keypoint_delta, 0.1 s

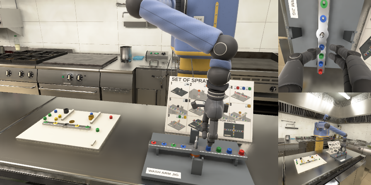R 283 456 673, 0 100 0, 21 0 98, 24, tips 0 -24 177, 15 22 178, -15 22 178. Base. Camera 565, 0 36 93, 100 0 0

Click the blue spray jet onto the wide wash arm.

R503504511499501497501500506t500500500i500500500m500500500 B500500500
